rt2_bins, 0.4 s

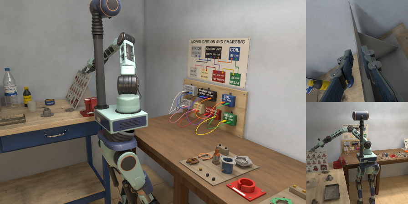R 17 812 344, -26 85 -46, 87 -1 -50, 20. Base. Camera -521 -1186 599, 50 83 -25, 86 -52 0

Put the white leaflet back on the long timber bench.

0 128 128 128 128 128 128 255 128 128 128
